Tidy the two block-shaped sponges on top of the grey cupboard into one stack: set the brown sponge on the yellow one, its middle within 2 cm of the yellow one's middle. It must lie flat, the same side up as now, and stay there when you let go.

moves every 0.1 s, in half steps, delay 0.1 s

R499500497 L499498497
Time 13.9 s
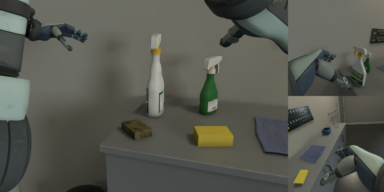C518 R539513327514557581592522468081t513490603i518589604m503590605r489590602e462466333 L448522458584554492471531409081t513510603i518411604m503411605r489410602e335522442

L510510491500502500500t500497501i500503501m500504500r500504500
L527526479501504503500t500496501i500505501m500505500r500505500
L546540470501514507500t500499500i500502500m500501500r500505500
L559548465502524510500t500493502i500503501m500502500r500502500
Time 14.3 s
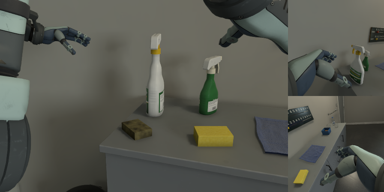C518 R539513327514557581592522468081t513490603i518589604m503590605r489590602e462466333 L452526456583555490469531410080t513507604i518415605m503414605r490414602e336520443

L564554465503530512500t500498500i500501500
L566554466502532514500
L566552466502534516500
L566554466502534514500i500499500
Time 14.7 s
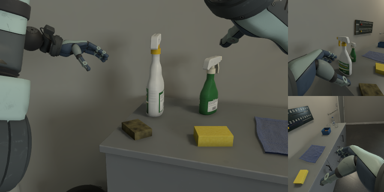C518 R539513327514557581592522468081t513490603i518589604m503590605r489590602e462466333 L468540447570565470443527422076t513505604i518417605m503415605r490415602e350515449

L566556466502532514500
L564556465504532515500
L564558465504534515500
L561562466502534514500e588506515
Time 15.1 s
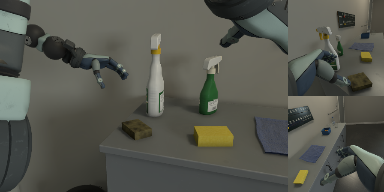C518 R539513327514557581592522468081t513490603i518589604m503590605r489590602e462466333 L480551440556572458425522437077t513505604i518416606m503415605r490415602e362512452

L553562469501528513500e583514511
L546560470502522510500
L534554473502516505500
L523546477501508503500
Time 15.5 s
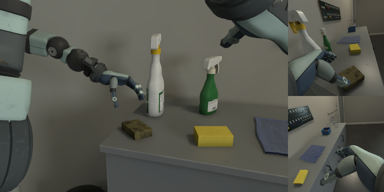C518 R539513327514557581592522468081t513490603i518589604m503590605r489590602e462466333 L491565433539577449412515454077t513505604i518416606m503415605r490415602e380514454

L513530486
hold
hold
hold
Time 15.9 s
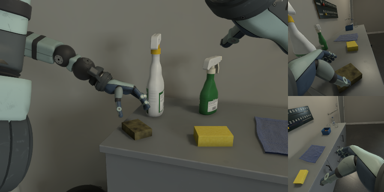C518 R539513327514557581592522468081t513490603i518589604m503590605r489590602e462466333 L494570431538577449411514456077t513505604i518416606m503415605r490415602e386516454

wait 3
L496496498
hold
hold
L500502496
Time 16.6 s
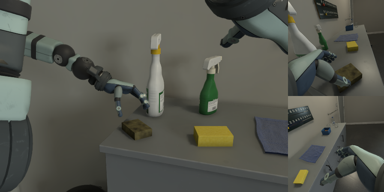C518 R539513327514557581592522468081t513490603i518589604m503590605r489590602e462466333 L493570431538577449411514456077t513505604i518416606m503415605r490415602e385516455

L507514485
L509528475
L509538475
L507540479
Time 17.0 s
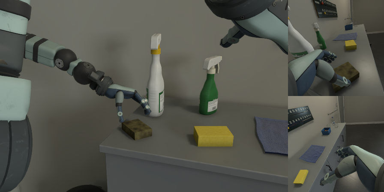C518 R539513327514557581592522468081t513490603i518589604m503590605r489590602e462466333 L495574428538577449411514456077t513505604i518416606m503415605r490415602e388517455

L504538486
L501530494
L499516497
hold
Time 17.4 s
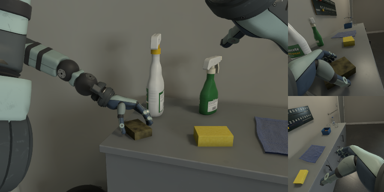C518 R539513327514557581592522468081t513490603i518589604m503590605r489590602e462466333 L496582426538577449411514456077t513505604i518416606m503415605r490415602e392522455

hold
Lt500497500i500501500m500502500r500502500
Lt500494500i500505500m500505500r500505500
Lt500491500i500508500m500508500r500508500
Lt500489500i500509500m500510500r500510500
Lt500494500i500510500m500510500r500506500
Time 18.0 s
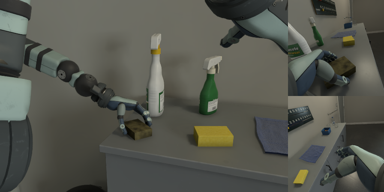C518 R539513327514557581592522468081t513490603i518589604m503590605r489590602e462466333 L496582426538577449411514456066t513499604i518421606m503420605r490420602e392522455

Lt500495500i500503500m500505500r500505500
Li500503500m500504500r500504500
Lt500496500i500499500m500501500r500506500
Lt500492500i500502500m500502500
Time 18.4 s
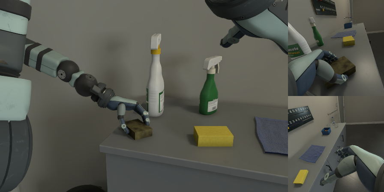C518 R539513327514557581592522468081t513490603i518589604m503590605r489590602e462466333 L496582426538577449411514456053t513493604i518428606m503428605r490428602e392522455

Lt500492500i500503500m500502500r500504500
L499496497t500493500m500503500r500503500
L503478497t500494500i500503500r500503500
L509458495500498500500m500503500r500504500
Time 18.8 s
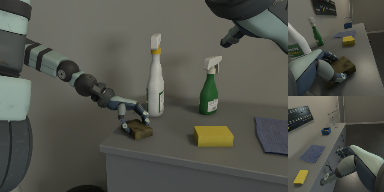C518 R539513327514557581592522468081t513490603i518589604m503590605r489590602e462466333 L496582426538577449411514456046t514488605i518430606m503429605r490432602e392522455

L526444492500490500500t499497500
L541438487500480500500m500503500r500504500e534464482
L549448484502470501500e549470478
L553464484502464501500t499498500e561470470
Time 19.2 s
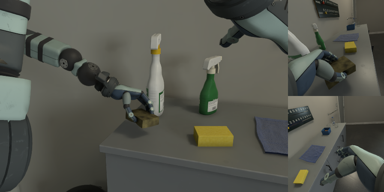C518 R539513327514557581592522468081t513490603i518589604m503590605r489590602e462466333 L501571424542577452415514449043t513487605i517432606m503431606r489435602e395515452

L556474483500464500500
L556480481500464500500t499498500r500502500
L556486481500462500500
L556490481500462500500t500498500
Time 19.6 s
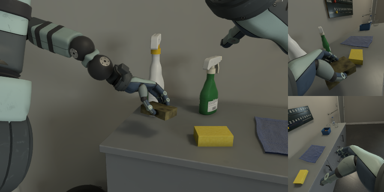C518 R539513327514557581592522468081t513490603i518589604m503590605r489590602e461466333 L514565421553577464431514429043t513488605i517432606m503432606r489436602e410509445

L558492482501462498500
L558496482503462499500
L559498480502464501500t499498499
L558500482500464500500
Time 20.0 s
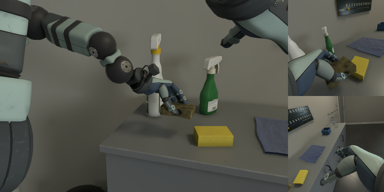C518 R539513327514557581592522468081t513490603i518589604m503590605r489590602e461466333 L528564418561577481454514412044t513488605i517432606m503432606r489436603e428507430

L558502482500464500500
L556502481501466498500e566548396
L546500481502478496500e548560427
L533500484e527566468
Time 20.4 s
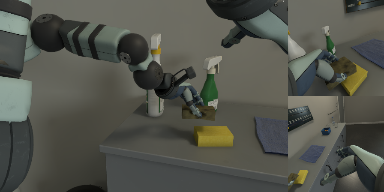C518 R539513327514557581592522468081t513490603i518589604m503590605r489590602e461466333 L541564414563577497478514403044t513489604i517432606m503432606r489436603e444514408

L526500490502496496500e515578496
L514504504500494500500e509570504
L501506512499494502500e503538503
Le501512503
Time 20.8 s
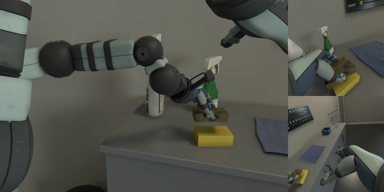C518 R539513327514557581592522468081t513490603i518589604m503590605r489590602e461466333 L547566412563577501485514402044t513489604i517432606m503432606r489436603e448530405

hold
L496496498
hold
L500500500
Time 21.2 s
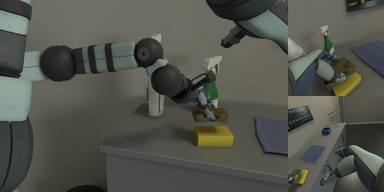C518 R539513327514557581592522468081t513490603i518589604m503590605r489590602e461466333 L547565412564577501485514402044t513489604i517432606m503432606r489436603e448531405

R497498501 L507512494e501528498
L511522490e502548501
L509530495e500544500
L503528497e500528500
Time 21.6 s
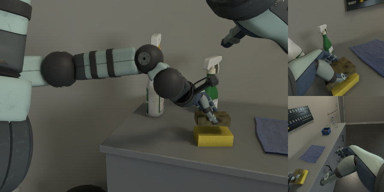C518 R539513327514557581592522468081t513490603i518589604m503590605r489590602e461466333 L549568411564577501485514402044t513489604i517432606m503432606r489436603e449536405

L499522497e500518500
L496516498
hold
L497500501
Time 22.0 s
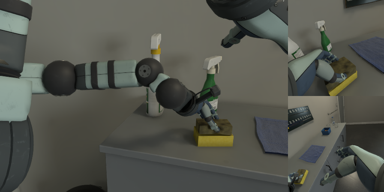C518 R539513327514557581592522468081t513490603i518589604m503590605r489590602e461466333 L550574411564577501485514402044t513489604i517432606m503432606r489436603e448540405

hold
hold
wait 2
L496498500
hold
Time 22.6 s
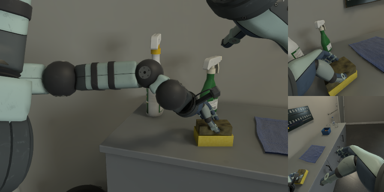C518 R539513327514557581592522468081t513490603i518589604m503590605r489590602e461466333 L550574411564577501485514402044t513489604i517432606m503432606r489436603e448540406

hold
L496498500
Le498510504
Le495528511
Le492538512
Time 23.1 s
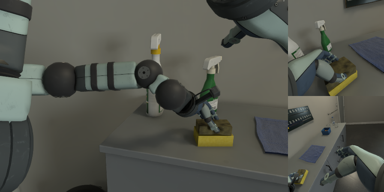C518 R539513327514557581592522468081t513490603i518589604m503590605r489590602e461466333 L550574411564577501485514402044t513489604i517432606m503432606r489436603e448541406

Le491540509
L496498498e492538503
Le494532499
Le493534497
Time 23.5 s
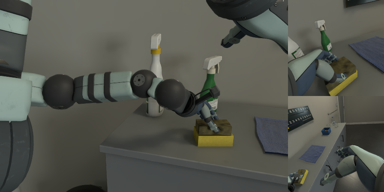C518 R539513327514557581592522468081t513490603i518589604m503590605r489590602e461466333 L550574411563577501485514402044t513489604i517432606m503432606r489436603e446550408

Le494530493
Le496524489
Le498520486
Lt500499501i500499500m500500499r500501500
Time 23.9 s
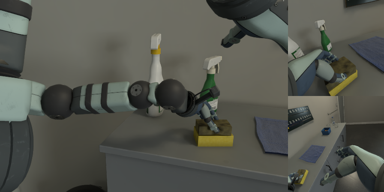C518 R539513327514557581592522468081t513490603i518589604m503590605r489590602e461466333 L550574411563577501485514402044t513489604i517432606m503432606r489436603e445556407

Lt500504501i500494500m500495500r500494500
L497496501t500512500i500488500m500488500r500484500
Lt500514499i500486499m500485500r500483500
L496490500t500512499i500490499r500486499
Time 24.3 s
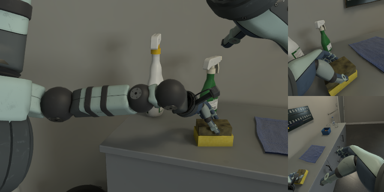C518 R539513327514557581592522468081t513490603i518589604m503590605r489590602e461466333 L550574411564577501485514402060t513497605i518423606m503424606r489426603e445558406

L496476500
L491460500
L481442498
L469432497
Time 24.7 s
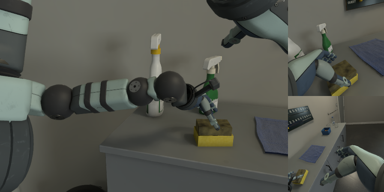C518 R539513327514557581592522468081t513490603i518589604m503590605r489590602e461466333 L549568411564577501485514402077t513506604i518416605m503416605r489416602e445556407

L454428495t500499500
L443434494
L441450495
L443462494
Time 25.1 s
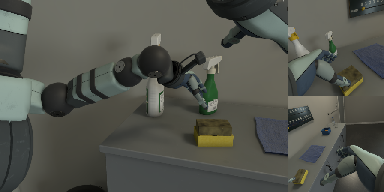C518 R539513327514557581592522468081t513490603i518589604m503590605r489590602e461466333 L537552410564577501485514402077t513505604i518416605m503416605r489416602e442557413

L450474495
L462482496
L481492498
hold
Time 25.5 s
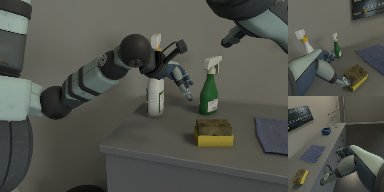C518 R539513327514557581592522468081t513490603i518589604m503590605r489590602e462466333 L530548409564577501485514402077t513505604i518416605m503416605r489416602e440559415

hold
hold
hold
hold
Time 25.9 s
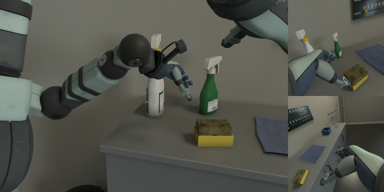C518 R539513327514557581592522468081t513490603i518589604m503590605r489590602e462466333 L530549409564577501485514402077t513505604i518416605m503416605r489416602e440559415

hold
hold
hold
hold
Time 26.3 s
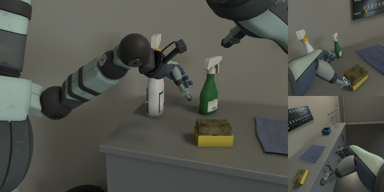C518 R539513327514557581592522468081t513490603i518589604m503590605r489590602e462466333 L530548409564577501485514402077t513505604i518416605m503416605r489416602e440559415

done
